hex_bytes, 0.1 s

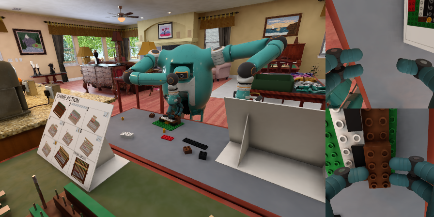R 64 388 942, 6 100 3, 69 -7 72, 25, tips 0 -23 129, 12 20 130, -12 19 131. L 367 328 744, 0 100 1, -74 1 -68, 42, tips 0 30 129, 12 -29 130, -12 -29 130. Base. Camera 436, -1 33 94, 100 4 0

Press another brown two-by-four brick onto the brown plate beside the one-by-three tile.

8007FD8157F58037FFEAA8008037F180080080080080A80E800800800800800800AB2800800800800800800800800800800800800
